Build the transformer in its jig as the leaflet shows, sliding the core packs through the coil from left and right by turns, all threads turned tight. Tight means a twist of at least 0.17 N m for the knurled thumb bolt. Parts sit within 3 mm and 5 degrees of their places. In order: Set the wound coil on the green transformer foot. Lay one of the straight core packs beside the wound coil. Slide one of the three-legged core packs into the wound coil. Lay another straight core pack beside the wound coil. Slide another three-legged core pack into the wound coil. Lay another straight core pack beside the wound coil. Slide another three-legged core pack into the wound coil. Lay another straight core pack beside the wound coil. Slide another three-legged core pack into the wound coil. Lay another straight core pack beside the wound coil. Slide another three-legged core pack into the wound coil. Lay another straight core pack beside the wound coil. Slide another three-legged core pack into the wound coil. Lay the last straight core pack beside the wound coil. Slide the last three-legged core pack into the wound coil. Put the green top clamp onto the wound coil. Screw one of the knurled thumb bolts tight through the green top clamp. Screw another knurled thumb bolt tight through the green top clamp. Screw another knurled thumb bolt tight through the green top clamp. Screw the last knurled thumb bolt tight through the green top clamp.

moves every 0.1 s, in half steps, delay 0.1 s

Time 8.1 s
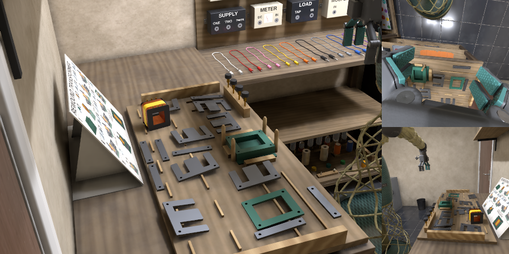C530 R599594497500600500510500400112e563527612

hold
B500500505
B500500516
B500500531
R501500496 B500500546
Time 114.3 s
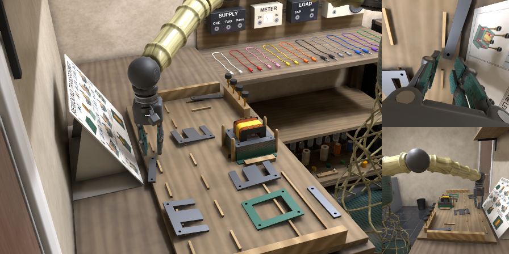C530 R462666515500600500400500495030e525573611

hold
R503500497
hold
R501504499
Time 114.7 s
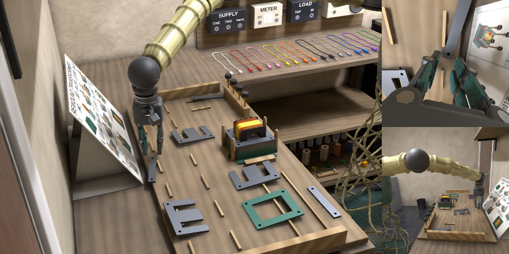C530 R462666515500600500400500496030e525573611

R500516497500498500500
R498522496
R500522497
R500514500
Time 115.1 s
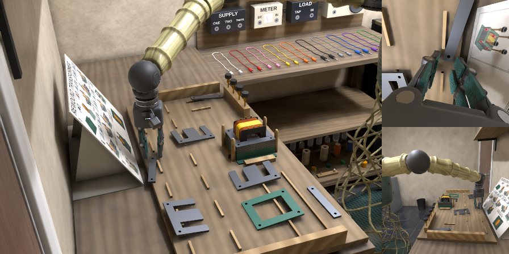C530 R462669515500600500400500495030e525575610

hold
hold
R501500499500500500479
hold
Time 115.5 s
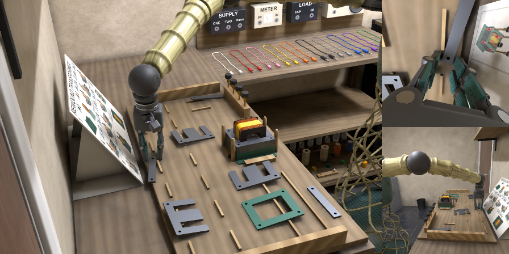C530 R462671515500600500400500495030e525576610

hold
hold
hold
hold
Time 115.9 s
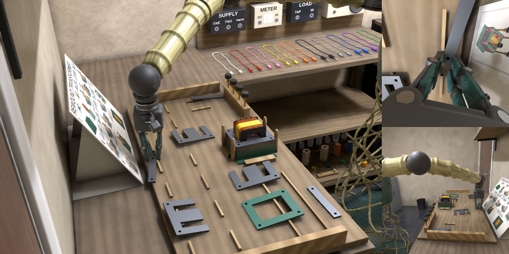C530 R462671515500600500400500495019e525576610

R501480501500502500500
R506458503500506500500
R527436506500518500500
R554428512500532500500
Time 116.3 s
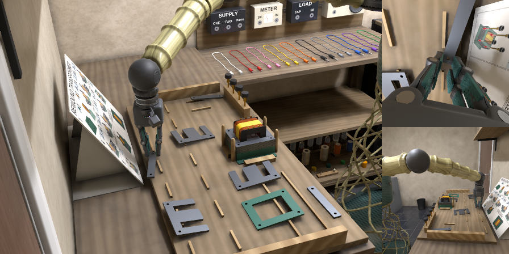C530 R463665515500600500400500499019e525573611

R579440518499538499500
R593458523499540499500
R600468524500540497500
R601470523500540497500
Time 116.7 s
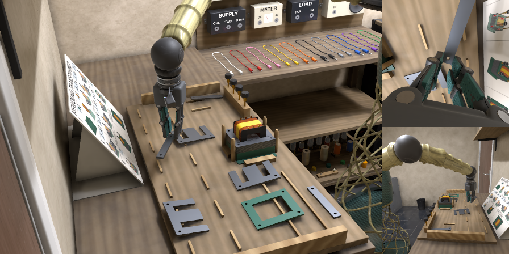C530 R483653520499600500405499530019e527558626

R601468523500542497500
R603468524500542497500
R603468524500540497500
R603470524501540499500
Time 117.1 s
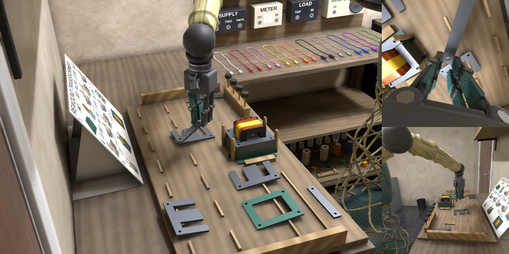C530 R502647525500600500416500555019e530550633

R601470523501540499500
R603470521500540497500
R604468523500542497500
R603470524501542499500
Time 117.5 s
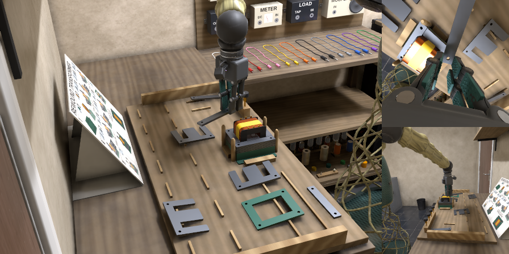C530 R524641530500600500437500577019e534541641

R601478523501540499500
R596494520500538500500
R566530514500534500500
R533558506500528497500
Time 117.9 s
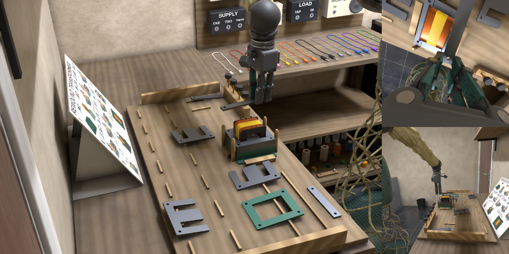C530 R545638535499600500462500593019e538532644

R510558501500516497500
R501540501
R503514500
hold
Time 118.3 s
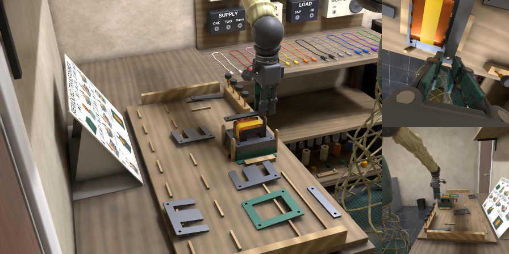C530 R547649535501600500472500596019e536535641

R501500499
hold
hold
hold
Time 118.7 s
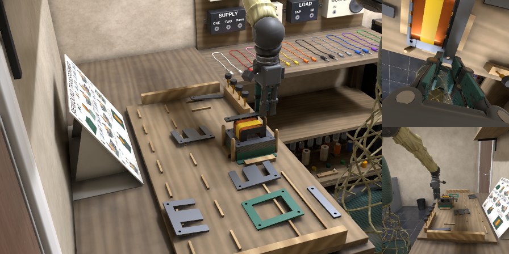C530 R547649535501600500471500596019e536535641

R503506497
R501516496
R501524496
R500524497e493516493
R501520499
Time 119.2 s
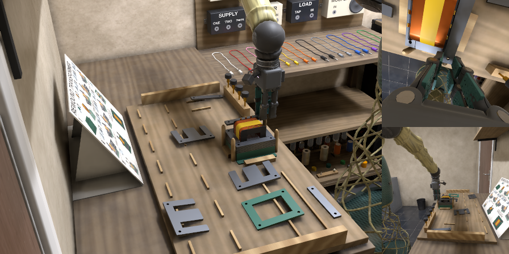C530 R548652534501600500471500596019e535536639

R501518499
R501516499
R503512497
R501506499
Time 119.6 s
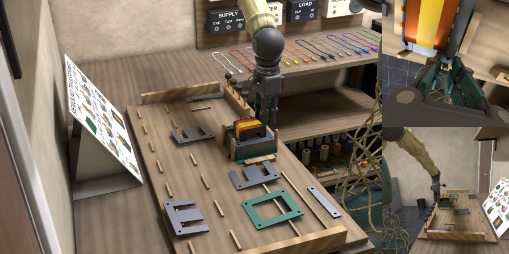C530 R548657534500600500471500596019e534539637

hold
hold
R501500499500500500510
R501500499500500500507
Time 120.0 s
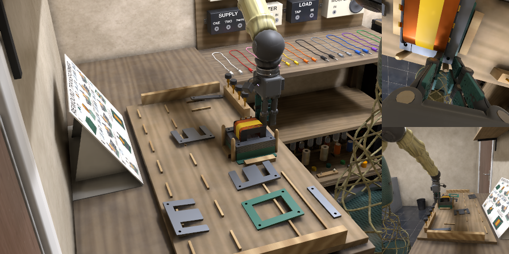C530 R548658534500600500472500596019e534539637

hold
hold
hold
hold
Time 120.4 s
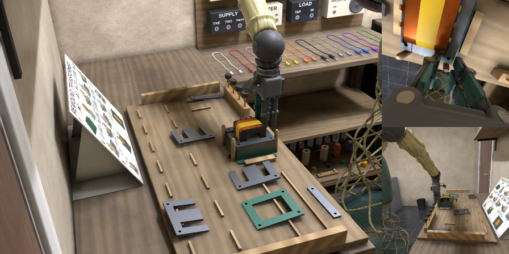C530 R548658534500600500472500596026e534539637

R500478500
R500454500
R501426499
R501412493500504500521
